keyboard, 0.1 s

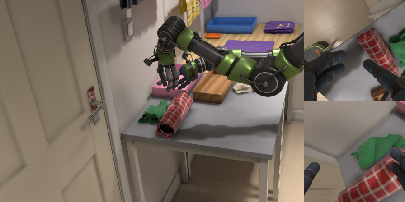R 3 668 1406, -74 60 29, 62 47 62, 110, tips 0 -64 145, 12 63 147, -12 63 147. L -8 592 1242, 1 100 0, -46 0 89, 27, tips 0 23 145, 12 -22 147, -12 -22 147. Base. Camera 849, -5 47 88, 99 11 0

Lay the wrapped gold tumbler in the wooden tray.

R> d3 f3 k3 e1
